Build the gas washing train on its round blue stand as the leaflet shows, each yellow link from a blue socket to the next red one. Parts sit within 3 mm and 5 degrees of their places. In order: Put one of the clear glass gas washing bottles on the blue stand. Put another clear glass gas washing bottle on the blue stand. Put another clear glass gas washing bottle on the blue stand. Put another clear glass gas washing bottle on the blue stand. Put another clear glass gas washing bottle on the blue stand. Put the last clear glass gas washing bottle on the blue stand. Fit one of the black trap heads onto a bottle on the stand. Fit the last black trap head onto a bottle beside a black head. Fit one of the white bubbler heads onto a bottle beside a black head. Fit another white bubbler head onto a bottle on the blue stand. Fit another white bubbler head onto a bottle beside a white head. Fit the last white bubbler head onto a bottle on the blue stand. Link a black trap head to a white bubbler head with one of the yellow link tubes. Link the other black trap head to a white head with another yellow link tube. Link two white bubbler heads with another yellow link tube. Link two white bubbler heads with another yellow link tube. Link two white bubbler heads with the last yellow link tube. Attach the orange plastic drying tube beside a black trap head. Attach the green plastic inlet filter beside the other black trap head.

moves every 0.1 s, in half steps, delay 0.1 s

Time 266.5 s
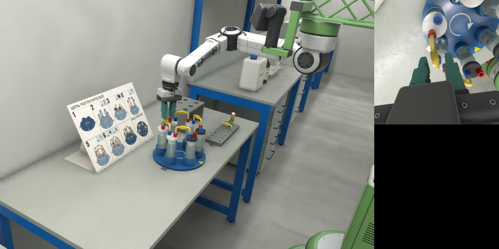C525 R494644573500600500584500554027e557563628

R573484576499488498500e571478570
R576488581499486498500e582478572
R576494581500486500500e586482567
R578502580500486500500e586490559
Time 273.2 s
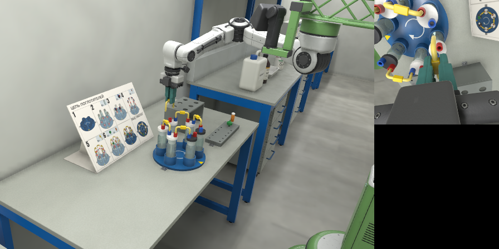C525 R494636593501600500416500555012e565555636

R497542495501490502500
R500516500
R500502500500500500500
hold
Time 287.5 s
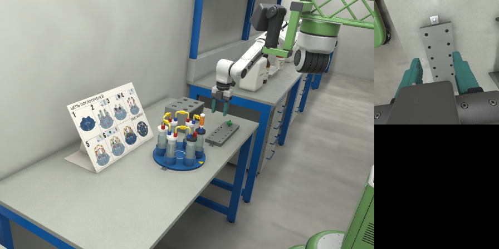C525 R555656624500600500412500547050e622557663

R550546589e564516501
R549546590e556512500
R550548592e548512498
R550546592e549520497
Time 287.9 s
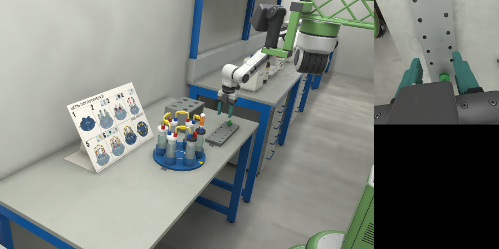C525 R567668645500600500412500547050e635560664

R549546590e558544496
R544540579e547542494
R535532564e537540494
R520518535e525528494
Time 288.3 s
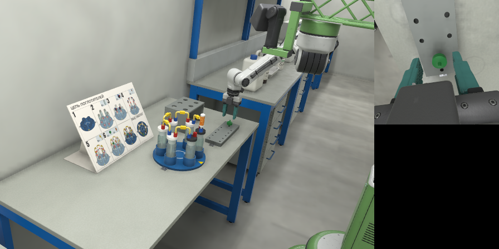C525 R577677664500600500412500547050e646567663

R509506513e510512498
hold
hold
hold
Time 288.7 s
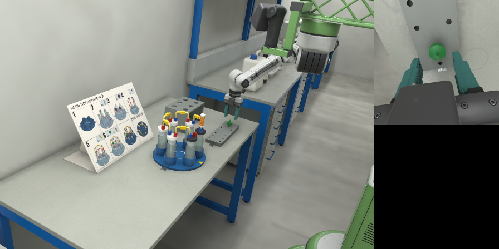C525 R579680668500600500412500547050e648570663

hold
R497536500e500538497
R497566500500500500474e506580491
R499562498
R502530499
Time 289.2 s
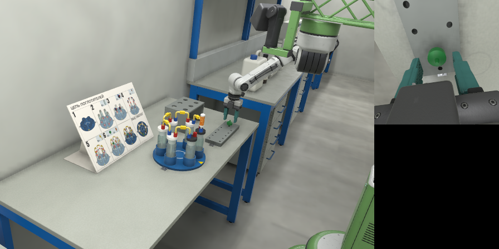C525 R579686668500600500412500547050e649578662

R500510500
hold
hold
hold
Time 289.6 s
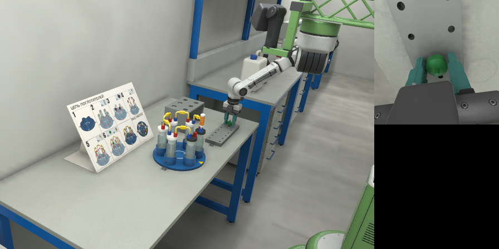C525 R579691668500600500412500547032e649582661

hold
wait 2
R500476500
R500448500
R494420492
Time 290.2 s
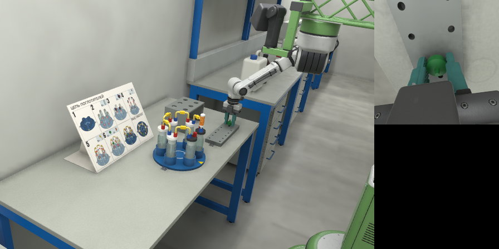C525 R579689668500600500412500547031e649581661

R485408482500502500500
R468410461500504500500
R453420443500504500500e472452510
R441434429499504498500e454466511
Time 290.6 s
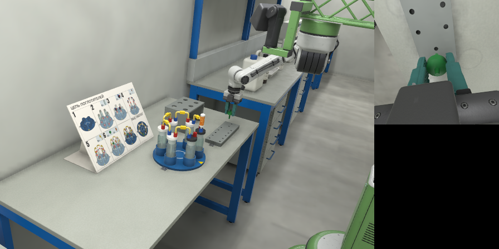C525 R575672664500600501413500549031e650570662

R433444422497506500500e444476510
R431450419498508501500e437484508
R431452419500506500500
R431454419500506500500
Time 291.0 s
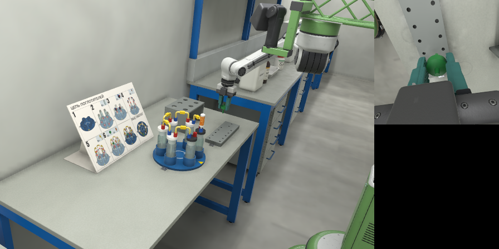C525 R564660651500600500414500552031e639564664

R431454419500506500500
R431456416500506500500
R431456416500506500500e412482493
R433456415498506501500e410482487
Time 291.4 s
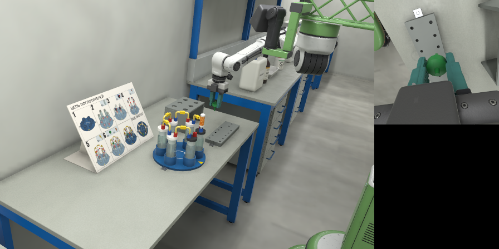C525 R550651634500600500417500555031e623563664

R433456415498506501500e409484481
R435458414500506500500e408488477
R437456414500506500500e409482471
R438456412500506500500
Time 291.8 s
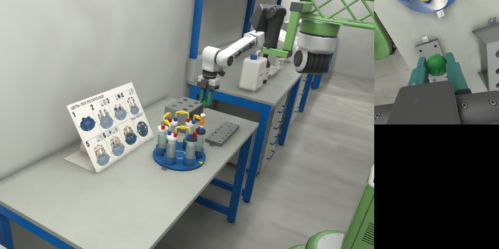C525 R535641614500600500420500559031e604559660

R440458410500506500500
R446464406498506501500
R460470401498506501500e422488455
R485490395500506500500e429490455
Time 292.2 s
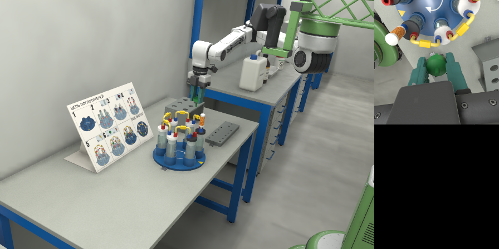C525 R523632595500600500422500563031e585556652

R508512394500506500500
R519540401500506500500
R519560416498506501500
R513572442498504501500
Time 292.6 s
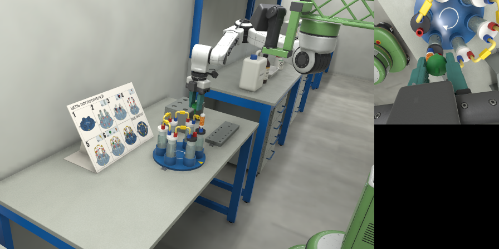C525 R523634574500600501425500567031e571558642

R508570470500504500500
R502544489500502500500e489526491
R500516497
hold
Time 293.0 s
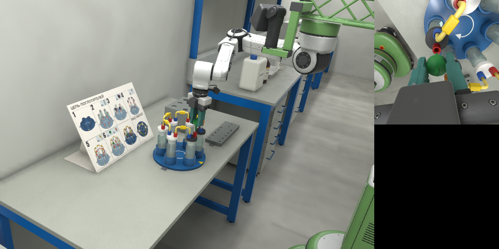C525 R524647565500600500427500569031e566567638

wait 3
R500500500
R500504500
R500508500
R500510500
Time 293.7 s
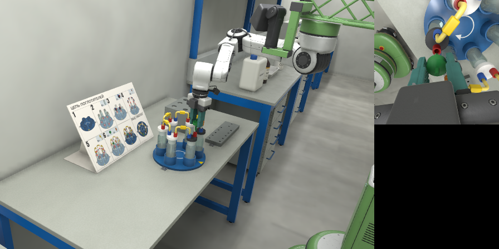C525 R524648565500600500427500568031e566567638

R500512500
R500512500
R501512502
R503512500
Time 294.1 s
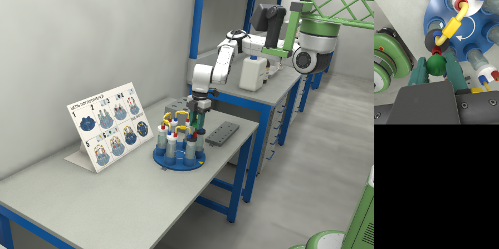C525 R524650565500600500427500568031e566569638

R502512499
R500512500
R500512500
R500512500
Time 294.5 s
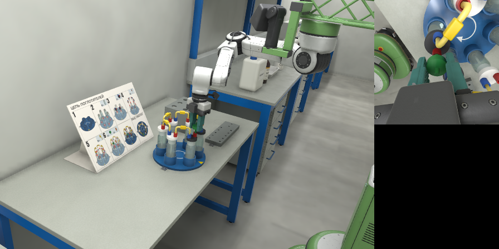C525 R524653565500600500427500568031e566571638

R500514500
R500514500
hold
hold
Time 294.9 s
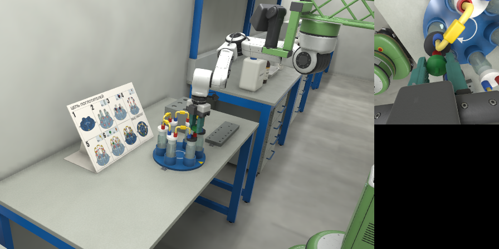C525 R524655565500600500427500568031e565572637

hold
hold
R501504502500500500515
hold
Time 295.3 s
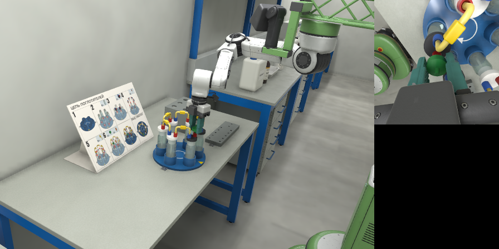C525 R524655565500600500427500568031e565572637

hold
R500500500
R500498500
R500488500500500500540
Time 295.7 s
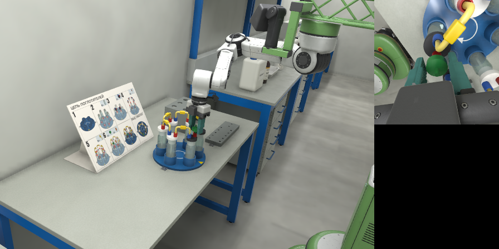C525 R524655566500600500427500568038e566573637

R500466500500500500540
R502442503500502500540e505458507
R509422516500508500500
R519414533500514500500
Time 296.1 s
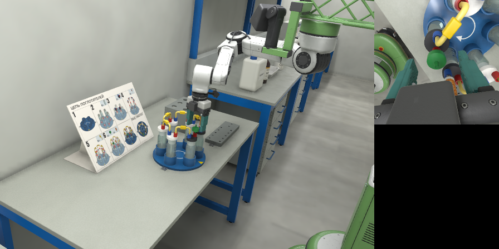C525 R524649566500600500427500569072e566568638

R527416552499520498500e552442539
R534422562499522498500e564442543
R536428568500522500500e574444543
R538432571500522500500e579452540
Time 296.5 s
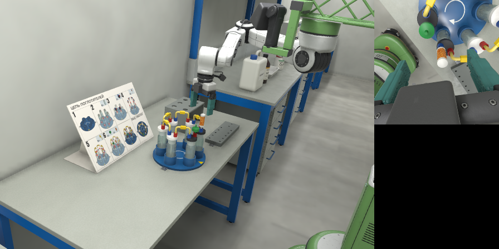C525 R529632575500600500437500577094e576556646

R539432573502522499500e585452538
R538434571502522499500e586452532
R533444560500518500500e575462523
R524454549499512498500e560470516
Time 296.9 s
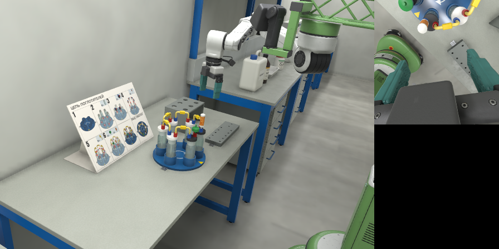C525 R537618590500600500450500586094e593546654

R515474528499506498500
hold
hold
hold
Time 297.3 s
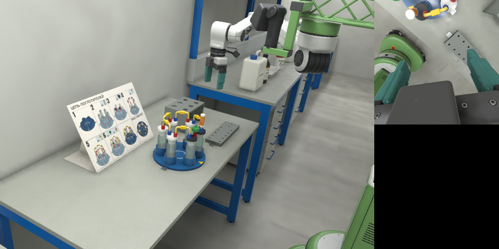C525 R540612597500600499455500589094e602542656

R500500500
hold
hold
hold
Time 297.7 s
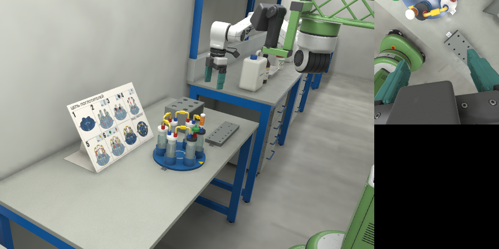C525 R540612597500600499455500589094e602542656

hold
hold
hold
hold
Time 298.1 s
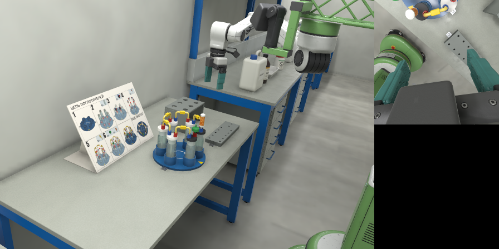C525 R540612597500600500455500589094e602542656

done
